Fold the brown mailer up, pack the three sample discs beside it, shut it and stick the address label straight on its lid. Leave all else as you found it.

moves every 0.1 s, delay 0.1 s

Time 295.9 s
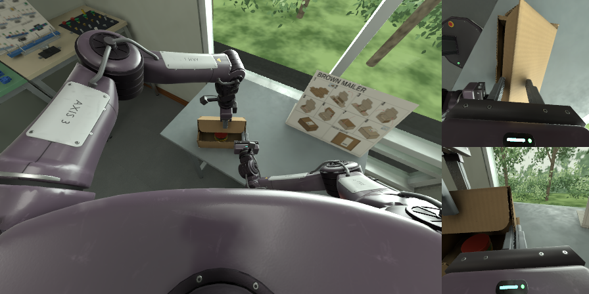C564 R533659350502514599600499498002e590606272 L508645351499600501501499600045e453546310 E500563

hold
L498502499500500500500
L499502499
hold
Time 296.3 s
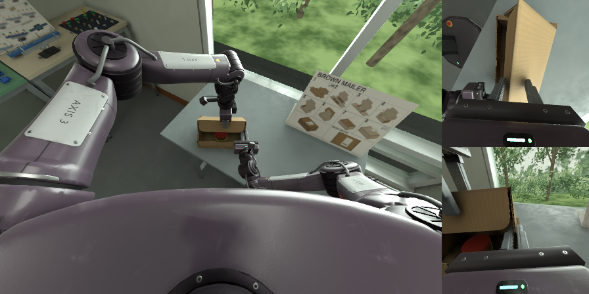C564 R532659349501514599600500499015e590606272 L508645351500600502501498600042e452546310 E500563

hold
R500499497
R499497483e505504488
R500495470500500501500e508509477
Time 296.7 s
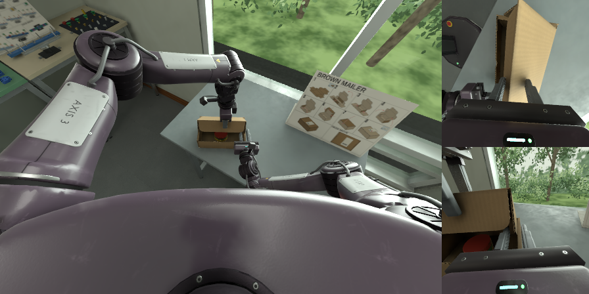C564 R532658348501513599600500499024e590606272 L508646351500600502501498600042e453546310 E500563

R508495473502502506500e510508474
R517494484504504510500e511506476
R521495491504504512500e511503478
R523495494504504513500e511502480 L499502498500500500500
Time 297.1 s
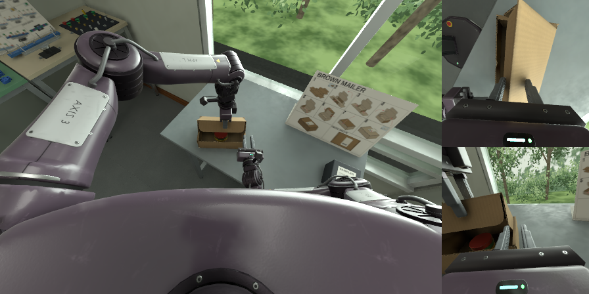C564 R537656339503511599599511496024e594610261 L508646351500600502501498600042e453547310 E500563

R522495494504505514500e509501482 L499507496506501500500
R520496494504505512500e506501484 L499513493512502499500
R512497496503503507500e503501490 L499516492515501499500
L498517492516500499500
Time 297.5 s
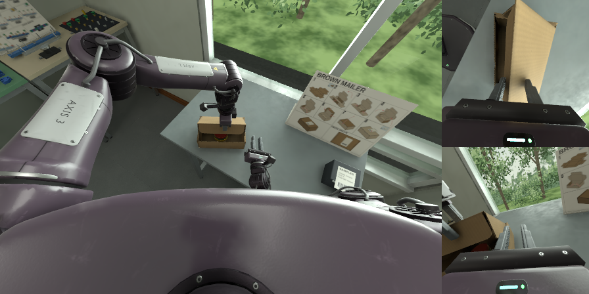C564 R547655337508506599595530490024e598610253 L508649350500599515503485599041e449547310 E500563

L498517492516500499500
R499500500 L498517493515500500500e501506501
L499517494515500500500
L499517494513501500512
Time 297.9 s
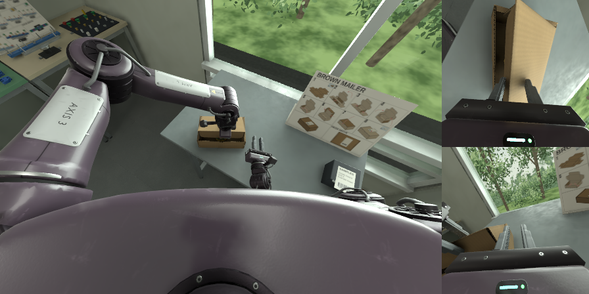C564 R547655337508505599595531490024e599610252 L508656347501592539502461592041e446549310 E500563

L499514492501501500500
L499511489488500500526
L499509487482500500500
L499507489481500500521
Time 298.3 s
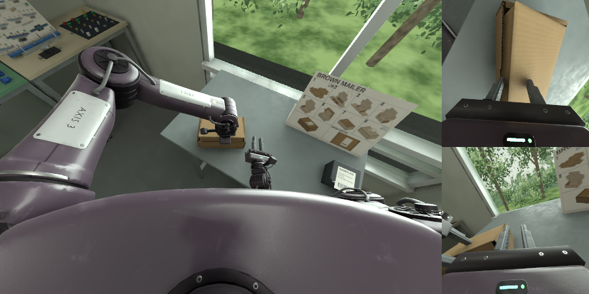C564 R547655337508506599595531490024e598610252 L508662343501593535503465593056e447553310 E500563

L498506492482500501500
L498506495484500500500
L499505496487500500500
L499505497491500500500
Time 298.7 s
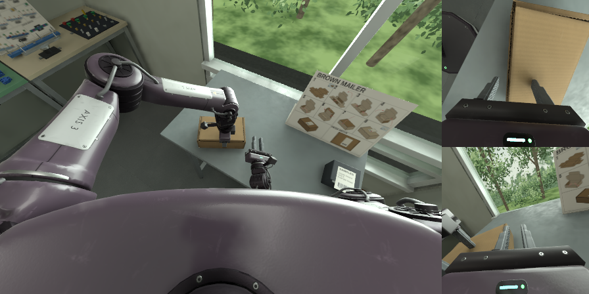C564 R547655336508506599595531490024e598610252 L508665340501599511503489599070e448556310 E500563

L499506498
L499506498
L499497498
L499486498e501491502
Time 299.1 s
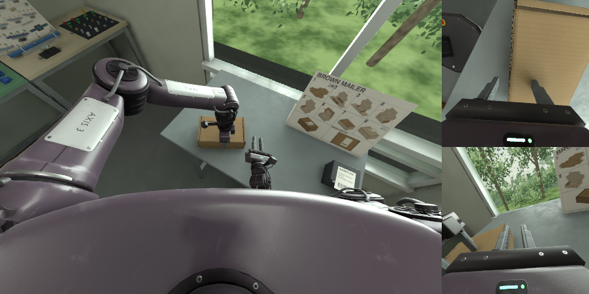C564 R547655336508506599595531490024e598610252 L508667340500600506503494600070e450558310 E500563

L499480500e500485502
L499481500e498488501
L499488499
hold
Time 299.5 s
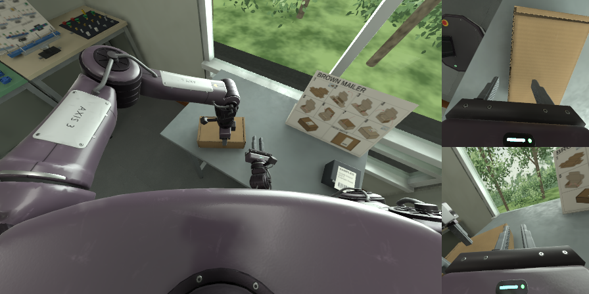C564 R547655336508506599595531490024e599610252 L508659340500600506503494600070e449552310 E500563

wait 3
L499499499
R498499498
hold
hold
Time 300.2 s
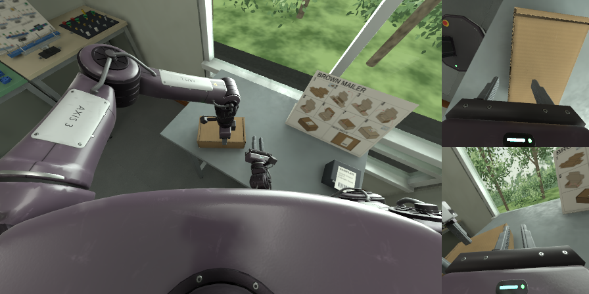C564 R547655336508506599595531490024e598610252 L508659340500600506503494600070e448552310 E500563

hold
R515501486502502507500e506501482
R532503473504505514500e511500464
R539504468505506516500e511498459
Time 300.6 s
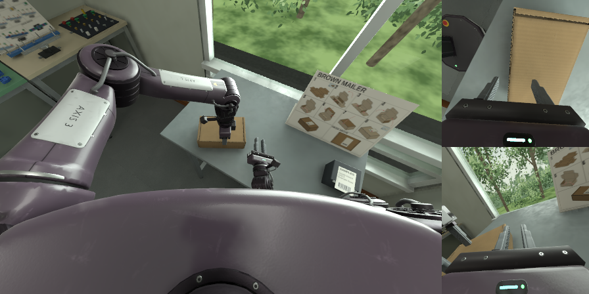C564 R552655332510505599592538489024e600610248 L508659340500600505503495600070e449552310 E500563

R538504468505506516500e509497460
R537504469505506515500e507495462
R537504470505506515500e505494464
R537504470505506515500e504492466
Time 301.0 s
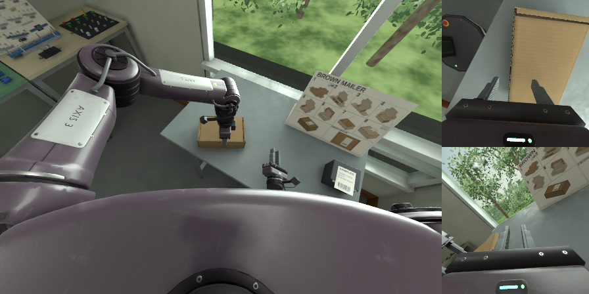C564 R568657319519501598579560485024e604609231 L508659340500600506503494600070e448552310 E500563

R538504469505506516500e502492467
R538504468505506516500e500491467
R537504468505506515500e497491466
R537504469505506515500e494490466
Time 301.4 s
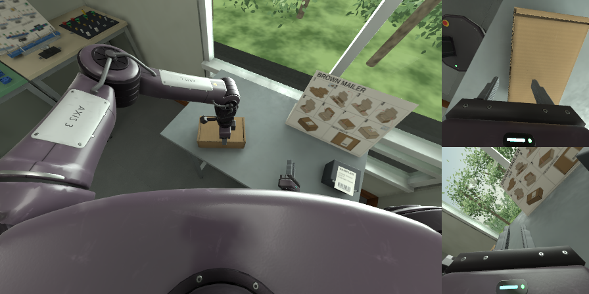C564 R585660305527499596560578484024e605605216 L507659340500600506503494600070e448552310 E500563

R537504469505506516500e492490466
R537505469505506516500e489490466
R537505469505506515500e486490467
R537504469505506515500e484489468
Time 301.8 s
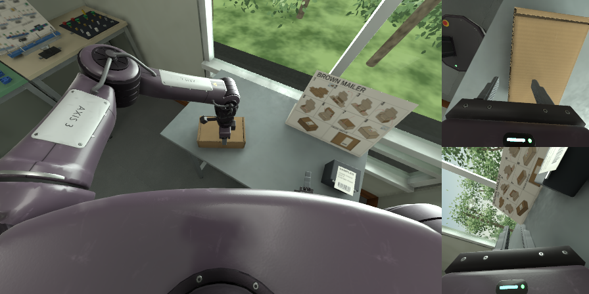C564 R602662292535499594539591486024e602600200 L507659340500600506503494600070e448552310 E500563

R537505468505506516500e486489474
R537505468504506516500e493490483
R537505469504506515500
R537505469505506515500
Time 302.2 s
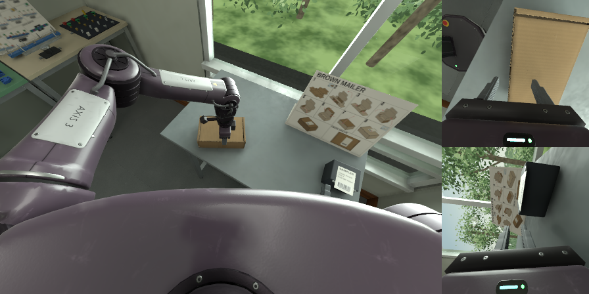C564 R619664278543502590514598491024e597595189 L507659340500600506503494600070e448552311 E500563

R535505471505506515500
R521502482503504509500
R506500493
hold
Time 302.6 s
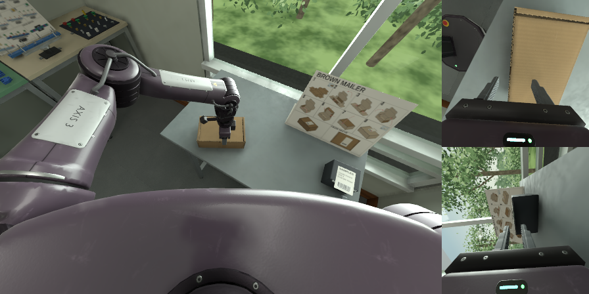C564 R631666269548505587497600496024e595592186 L507659341500600506503494600070e448552311 E500563

hold
hold
hold
R503498506
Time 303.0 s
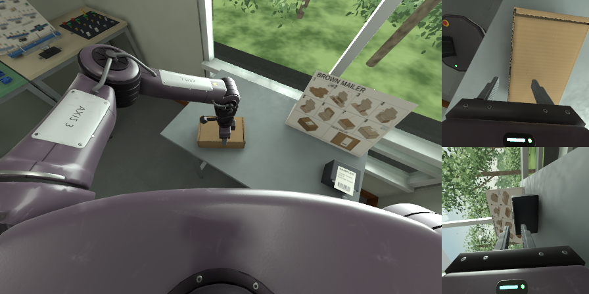C564 R631666269548505587497600496024e595592185 L507659340500600506503494600070e448552311 E500563

R506498514
R508498517
R507498516
R506498513
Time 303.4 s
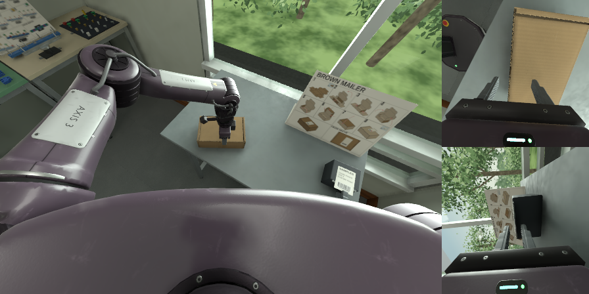C564 R634666275548505587498600496024e597593188 L507659340500600506503494600070e448552311 E500563

R505499510
hold
R500499500
R499499499500500500476
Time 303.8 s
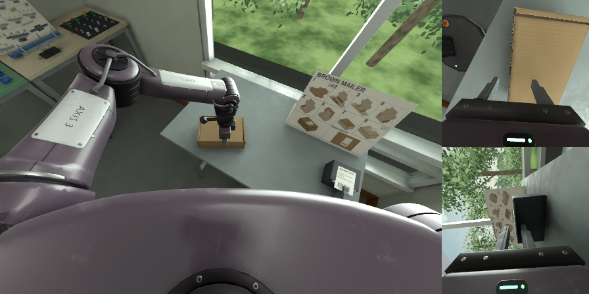C564 R636666278548505587497600496024e599594190 L507659340500600506503494600070e448552311 E500563

hold
hold
hold
hold
hold
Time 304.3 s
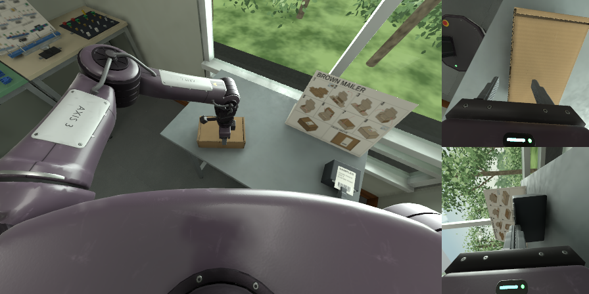C564 R636666279548505587498600496000e599594190 L507659340500600506503494600070e448552311 E500563

hold
hold
R499494499 L487497514501500498460
R499486499 L475495528503500495460
R496472501 L470494533504500494460
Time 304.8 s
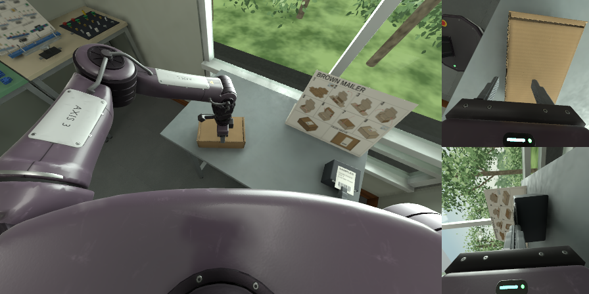C564 R635664279548505587497600496000e599593189 L504658345502600507503493600070e446552311 E500563

R489462505500499500500 L470494532504500494500
R475471514500497500500 L471493533504500494500
R461485523500495500500 L472494533504500494460
R454494528500494500500 L472494533504500494460
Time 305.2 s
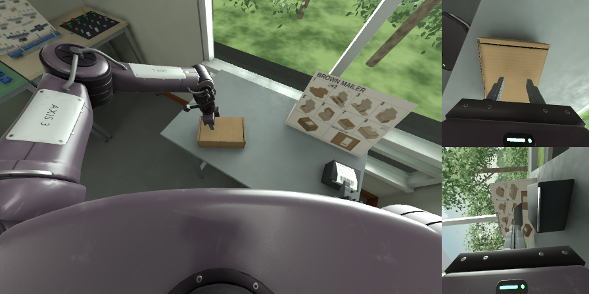C564 R628652283546506589497600495000e605583187 L492656360512599512502487599040e434551310 E500563

R451498529501494500500 L473494530504500494467e485497497
R451499529501494500500 L483496517e493498499
R451499528500494500500 L494498505
R452499528500494500500 L500499499
